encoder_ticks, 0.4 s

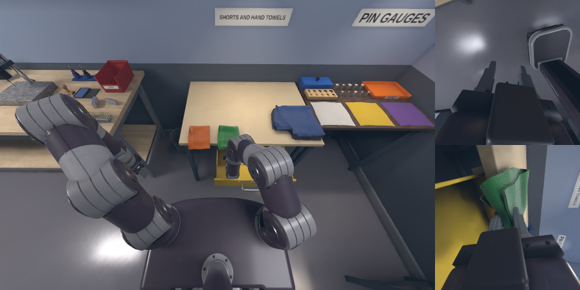R joints -23 56 59 68 22 -77 -89, 535 -76 808, 96 1 -28, 28 0 96, 27. L joints 40 22 27 113 1 16 -66, 306 394 902, 1 0 -100, -43 -91 -1, 49. Torso joints 730. Base. Head 0 56. Camera 13 2 1593, 56 0 -83, 0 -100 0
1788,2688,2715,2825,2297,1174,1041,27,2502,2303,2360,3337,2056,2233,1300,49,730,0,0,2048,2049,2686

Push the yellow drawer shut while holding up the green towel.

1786,2680,2716,2831,2299,1175,1040,17,2502,2302,2360,3337,2056,2233,1300,49,730,0,0,2048,2049,2686
